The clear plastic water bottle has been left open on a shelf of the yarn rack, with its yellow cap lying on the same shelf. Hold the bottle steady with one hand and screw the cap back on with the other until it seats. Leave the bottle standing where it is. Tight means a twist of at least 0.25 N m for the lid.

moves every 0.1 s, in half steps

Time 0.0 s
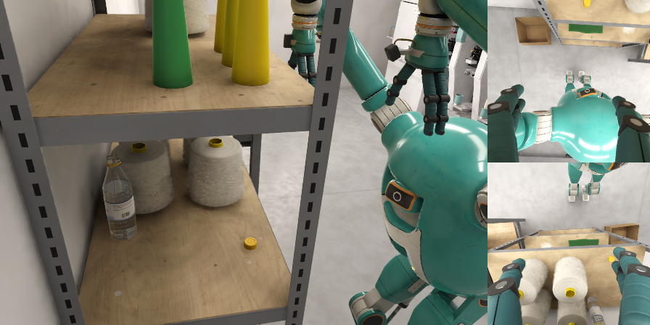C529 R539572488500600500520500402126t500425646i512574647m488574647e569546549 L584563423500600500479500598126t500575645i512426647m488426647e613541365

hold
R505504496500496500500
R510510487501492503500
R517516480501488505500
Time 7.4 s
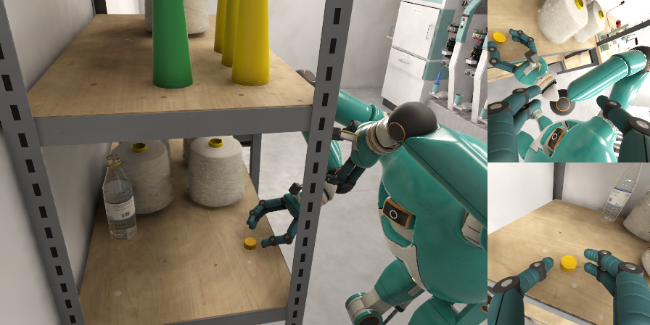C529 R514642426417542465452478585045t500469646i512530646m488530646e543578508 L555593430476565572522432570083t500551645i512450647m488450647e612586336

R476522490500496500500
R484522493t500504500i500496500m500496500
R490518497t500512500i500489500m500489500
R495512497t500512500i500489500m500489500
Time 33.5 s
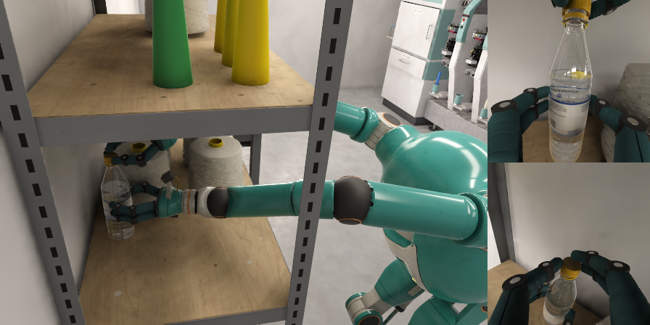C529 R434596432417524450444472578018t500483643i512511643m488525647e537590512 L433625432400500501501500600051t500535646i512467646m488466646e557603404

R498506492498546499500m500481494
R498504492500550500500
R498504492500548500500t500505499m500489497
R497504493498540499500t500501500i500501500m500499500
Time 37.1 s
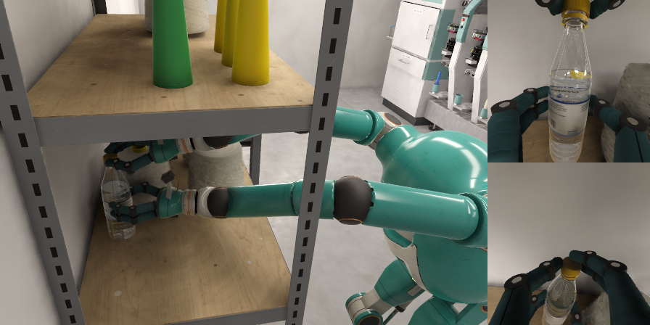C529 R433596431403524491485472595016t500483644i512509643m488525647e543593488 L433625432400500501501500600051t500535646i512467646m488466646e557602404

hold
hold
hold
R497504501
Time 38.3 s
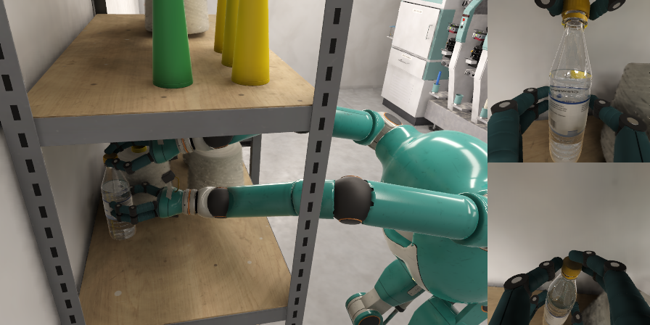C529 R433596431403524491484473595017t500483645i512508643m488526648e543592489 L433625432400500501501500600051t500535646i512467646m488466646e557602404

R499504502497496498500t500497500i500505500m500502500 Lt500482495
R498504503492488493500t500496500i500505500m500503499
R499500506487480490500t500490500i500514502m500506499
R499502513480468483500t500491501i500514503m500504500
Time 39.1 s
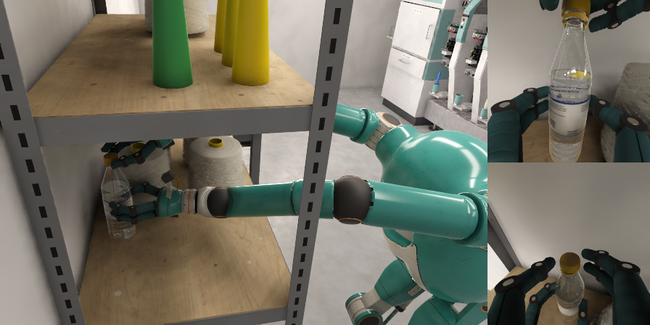C529 R433597433421535450446498584040t500471646i512527647m488530647e537593508 L433625432400500501501500600051t500534645i512467646m488466646e557602404

R496500507498466496500i500501500
R498502503500474500500
Ri500501500
hold
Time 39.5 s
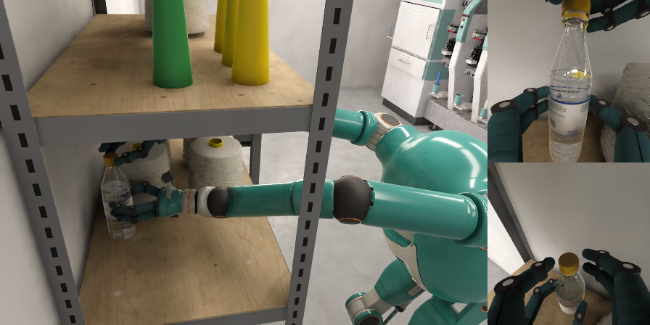C529 R433597434432535436431500573041t500471646i512528647m488529647e536597507 L433625432400500501501500600051t500534645i512467646m488466646e557602404

hold
hold
hold
hold
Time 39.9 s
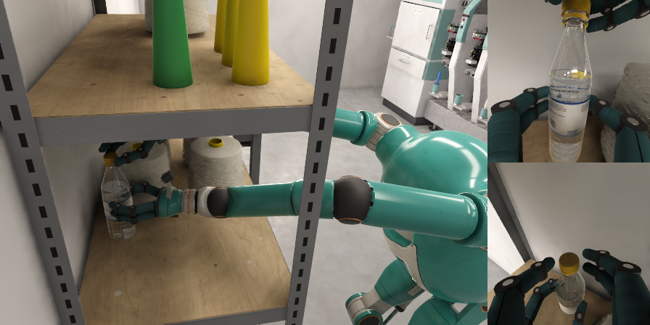C529 R433597434432536436431500573041t500470646i512528647m488529647e536597507 L433625432400500501501500600051t500534645i512467646m488466646e557602404

hold
hold
R501502498t500509500i500491500m500491500
R502504497500502500500t500512500i500488500m500487500
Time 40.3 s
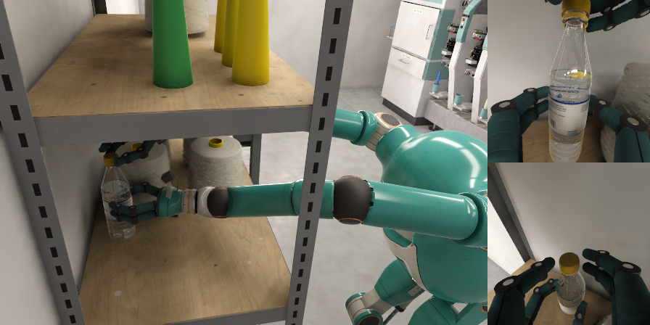C529 R434597434432536436431500573037t500472646i512527647m488527647e536597507 L433625432400500501501500600051t500534645i512467646m488466646e557602404

Rt500506500i500495500m500495500
R498502499500502500500t500507497i500495498m500494497
R498502499500504500500t500520491i500485494m500484493
R501502498500504500500t500531483i500476489m500475489
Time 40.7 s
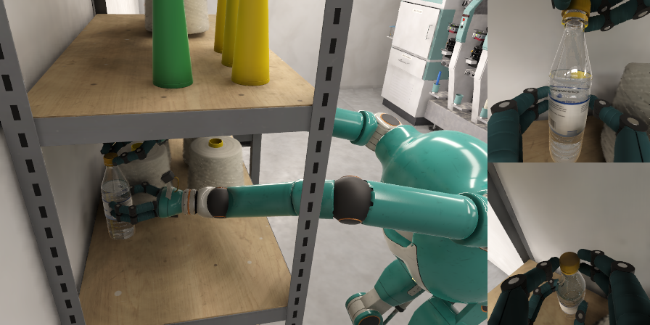C529 R434598433430535438433500574023t500480644i512520646m488520646e536597508 L433625432400500501501500600051t500534645i512466646m488466646e557602404

R501500498499510497500t500531483i500475489m500475489
R502500497499520497500t500531483i500473489m500475490
R504502493500532500500
R504504493500538500500t500530484m500475489
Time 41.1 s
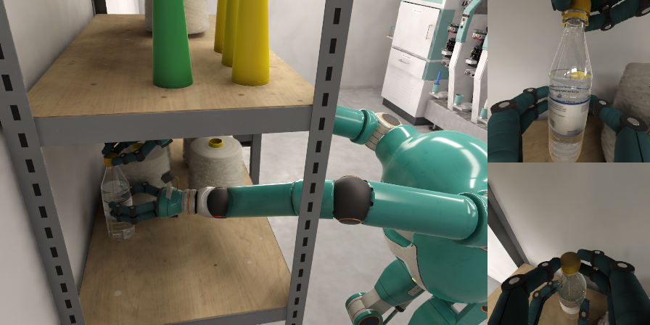C529 R434598433422536448444500583021t500482644i512520646m488519646e537594509 L433625432400500501501500600052t500535645i512466646m488466646e557602404

R504504493499542497500i500473488
R502504492499542497500
R501504494499536497500
R500504496499526497500
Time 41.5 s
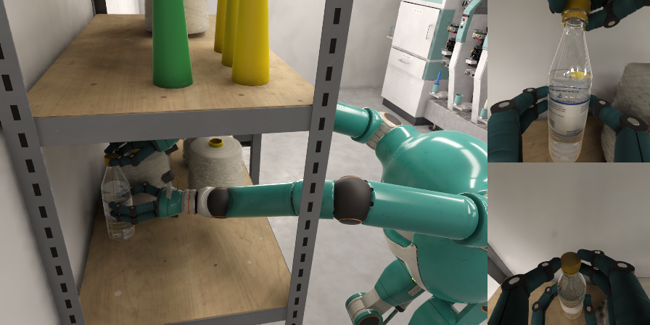C529 R434597433411535472470500595021t500482643i512520646m488520646e540589500 L433625432400500501501500600052t500534645i512466646m488465646e557602404

R500504500498516499500
R500504500
hold
hold
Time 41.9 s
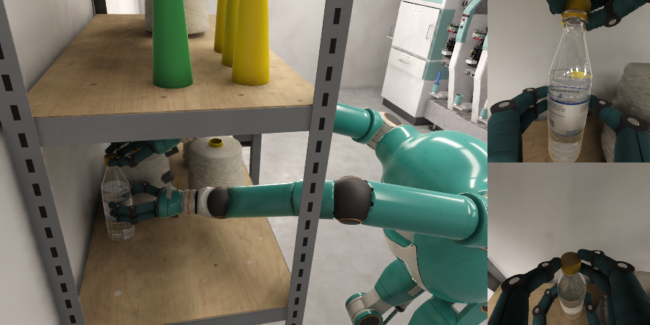C529 R434597433409535478476500597021t500482643i512520646m488520646e541590496 L433625432400500501501500600052t500534645i512465646m488465646e557602404

R500504500499500497500t500515494i500485495m500486495
R500504500499498497500t500500501i500499500m500499500
R499504502499498497500t500499500i500501500m500501500
R499504502501496498500t500498500i500502500m500502500
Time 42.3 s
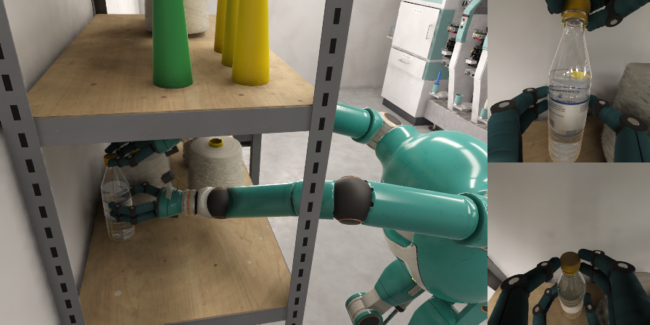C529 R434597433410535476475500597025t500480644i512522647m488522647e541589497 L433625432400500501501500600052t500534645i512466646m488465646e557602404

R499504502500488500500t500497499i500503499m500503499
R499504502498480499500t500494500i500505500m500506500
R499502506498468499500t500492501i500506500
R498498508500460500500t500494501i500504500
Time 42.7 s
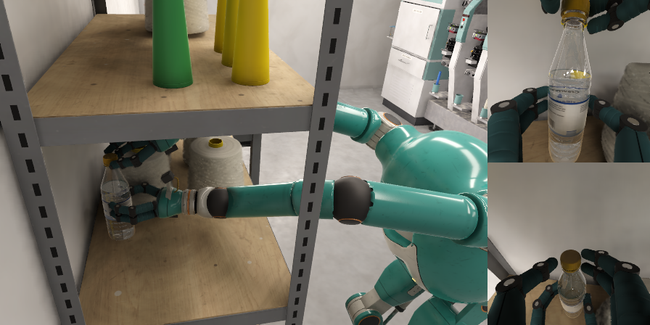C529 R434598433414536463461500592036t500474644i512527646m488526647e539590504 L433625432400500501501500600051t500534645i512466646m488465646e557602404

R497496510500458500500t500497501i500501500
R496498507500460500500
R495498504501466503500
R495500504501474503500
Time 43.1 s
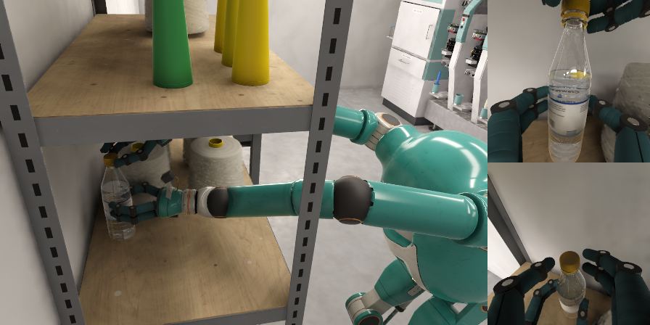C529 R434598434428536440436500577040t500471645i512528646m488528647e536596509 L433625432400500501501500600051t500534645i512466646m488465646e557602404

R497500501500484500500
hold
hold
hold
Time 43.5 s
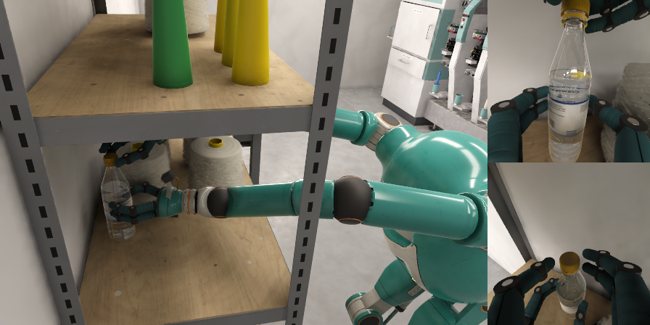C529 R434598433433536435431501572040t500471645i512528646m488528647e536597506 L433625432400500501501500600051t500534645i512466646m488465646e557602404

R498502499502502501500t500508500i500492500m500491500
R498504499t500511500i500489500m500488500
R498502499500502500500t500511500i500489500
R498502499500504500500t500506498i500495499m500495498
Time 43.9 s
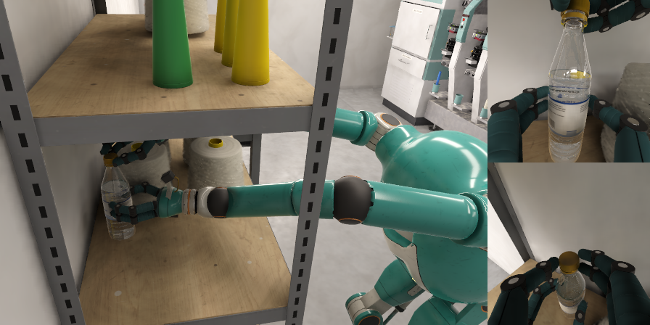C529 R433598434432536436432500573025t500478646i512521647m488520647e536597506 L433625432400500501501500600051t500534645i512466646m488465646e557602404

R501502498t500519491i500486494m500487494
R501502498500504500500t500530483i500477489m500478489
R501502498500510500500t500530483i500474488m500477489
R502502497500518500500t500531483i500472488m500474489
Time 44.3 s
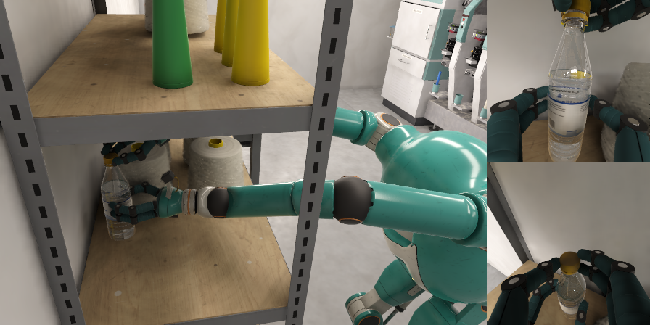C529 R433598433429536440435500576021t500481644i512521646m488518646e536596508 L433625432400500501501500600052t500534645i512466646m488465646e557602404

R503504495498528499500t500530484
R503504495499536497500
R501506494499540497500t500529485m500473488
R501506494499540497500
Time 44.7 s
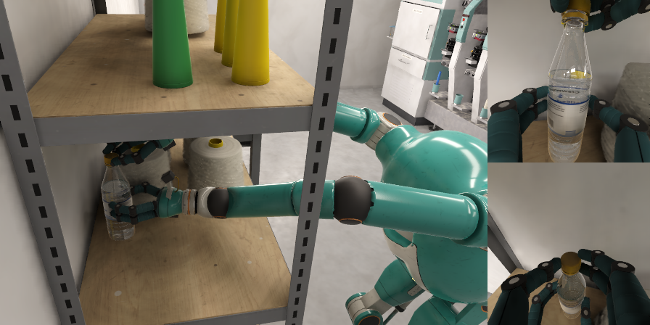C529 R434598433416535458455500589021t500482643i512521646m488520647e538590506 L433625432400500501501500600052t500534645i512465646m488465647e557602404

R500506496499534497500
R499506497499528497500t500528486i500471487m500471486
hold
R500506500498508499500
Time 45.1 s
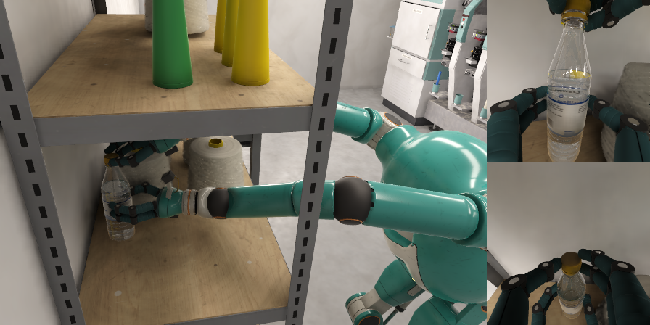C529 R434597432410535473471499596021t500483643i512522647m488520647e541589498 L433625432400500502502500600052t500533645i512465647m488464647e557602404

hold
hold
R498504499499510497500
R498504496499518497500
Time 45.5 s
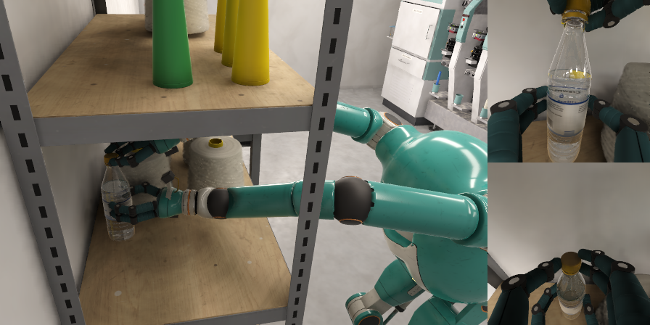C529 R434597433409535476474499596021t500483643i512522647m488520647e541589497 L433625432400500502502501600052t500533645i512464647m488464647e557602404

R498504496499522497500 Lt500485497i500515497m500516497
R499504497499522497500
Rt500527487i500470486
hold
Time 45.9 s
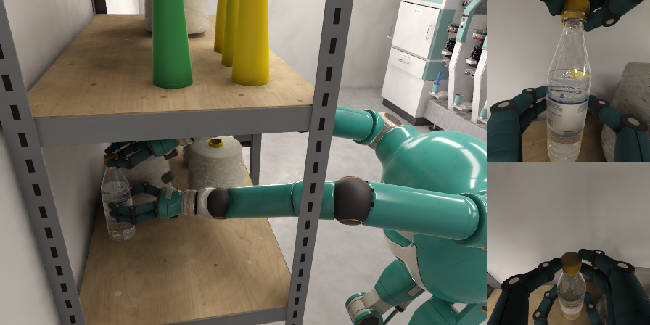C529 R434597432407535486485499599021t500483643i512522647m488520647e544592488 L433625432400500502502500600052t500533645i512464647m488464647e557602404

hold
R501504503t500520491i500476490m500477490
R502504501497500498500t500507498i500492498m500492498 Lt500489498i500511498m500512498
R499504502497498498500t500499500i500501500m500501500 L500502500t500496499i500504499m500504499
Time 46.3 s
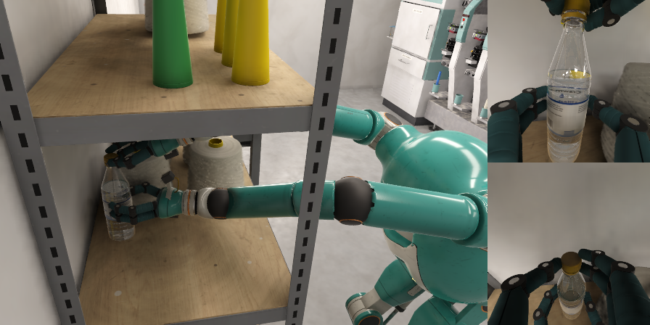C529 R434597432408535485484500599022t500483643i512523647m488521647e543591489 L433625432400500502502500600052t500533645i512464647m488464647e557602404

R499504502498498499500t500498500i500502500m500502500 L499500502t500501500i500499500m500499500
R499502502501496498500t500497500i500502499m500503499 L499498502t500502500i500498500m500498500
R499500502500496500500t500496500i500503499m500504499 Lt500502500i500497500m500497500
R499500502498496499500t500486502i500510499m500512500 Lt500503500i500497500m500496500
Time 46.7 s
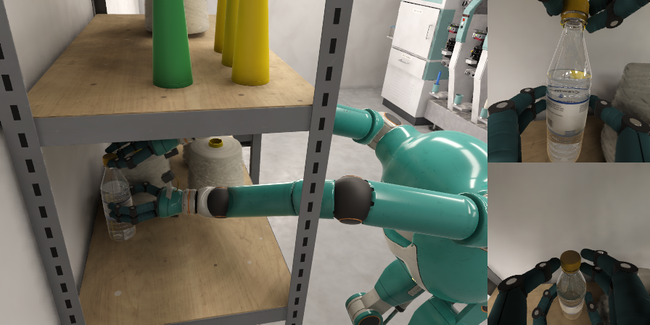C529 R434598432408536482481500598029t500479643i512526647m488524647e542590492 L433625432400500501501500600058t500536645i512461647m488461647e557602404

R502500501500494500500t500484502i500509500m500511500 Lt500512500i500490500m500490500
R510498499500496500500t500489502i500506500 Li500492500m500493500
R522498502t500496501m500503500 Lt500507501i500496500m500497500
R539496505
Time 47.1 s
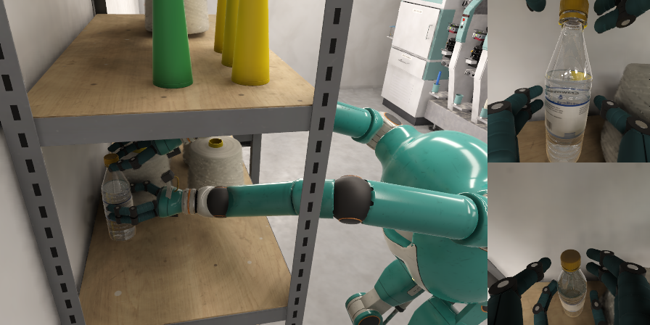C529 R436597432409536480479500598052t500465645i512534647m488534647e542588497 L433625432400500501501500600077t500547645i512454647m488453647e557602404

R552496510 L503500499
R565494508 L512500500
R572494508 L525500501
R570494507 L543498502500498500500
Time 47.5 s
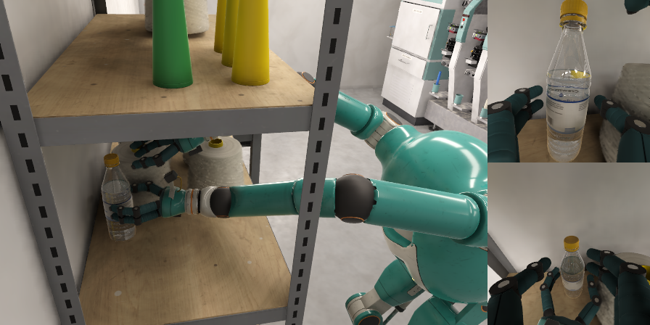C529 R449596434409535480479500598052t500465645i512534647m488534647e543578509 L436625432400500501501500600076t500547646i512454647m488454647e557599402

R560494508 L557500501500496500500
R545496506e512474523 L565500504500496500500e519452479
R531498502 L568500503500496500500
R516500500 L563500503500496500500
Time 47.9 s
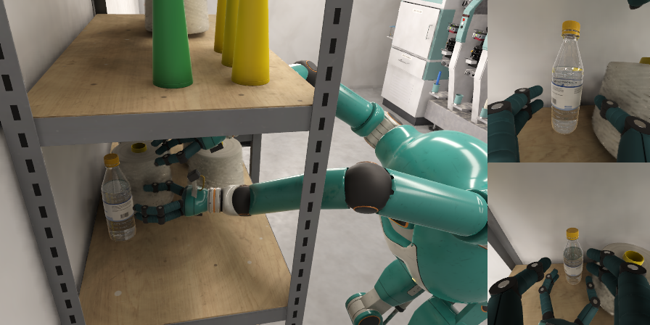C529 R459595436409535480479500598052t500465645i512534647m488534647e545573515 L449625433400500498498500600076t500547646i512454647m488454647e561589397

L556502500500496500500
L541500501500496500500
L528500503
R500500500 L515500502
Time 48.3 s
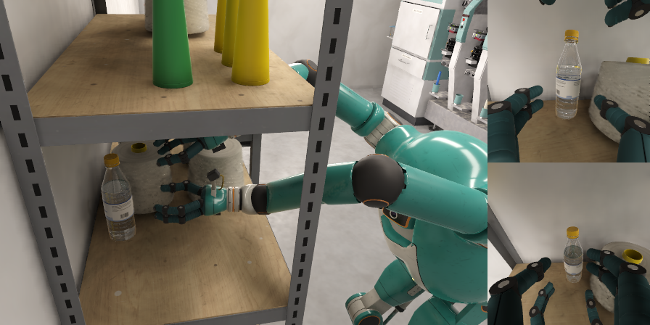C529 R460595436409535480479500598052t500465645i512534647m488534647e545573515 L459625433400500495495499600076t500547646i512454647m488454647e563584394

hold
hold
hold
hold
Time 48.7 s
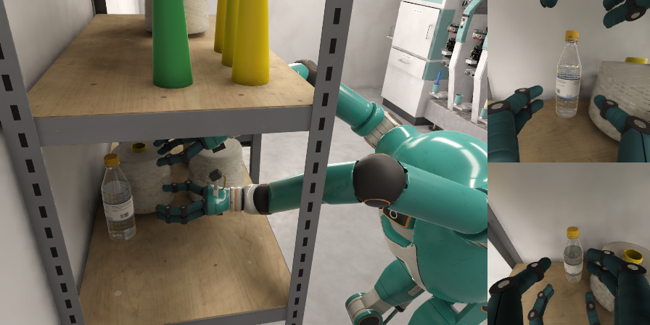C529 R460595436409536480479500598052t500465645i512534647m488534647e545573516 L459625433400500495495499600076t500547646i512454647m488454647e564584394

hold
hold
hold
hold
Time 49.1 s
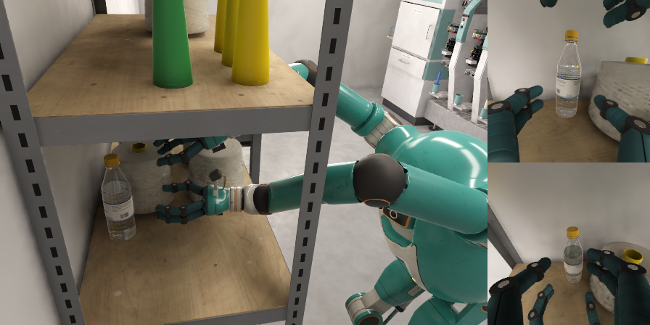C529 R460595436409536480479500598052t500465645i512534647m488534647e545573516 L459625433400500495495499600076t500547646i512454647m488454647e563584394

done
